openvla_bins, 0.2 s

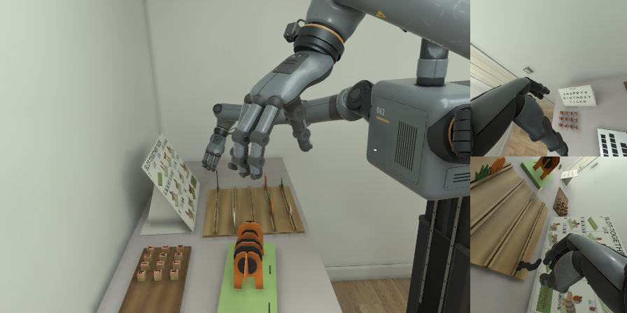R -94 42 1581, -24 84 49, -27 43 -86, 18, tips 17 30 123, 25 64 124, 6 64 125, -14 65 121. L 54 -6 503, 4 94 34, 81 -23 54, 96, tips 17 13 122, 29 -106 123, 6 -107 125, -18 -107 121. Base. Camera 701, -4 -94 -34

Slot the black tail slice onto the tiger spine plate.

130 146 136 128 128 128 49 128 128 128 128 128 128 128 128 128 128 128 128 128 128 128 128 128 128 255 128 128 128 128 128 128 128 128 128 128 128 128 128 128 128
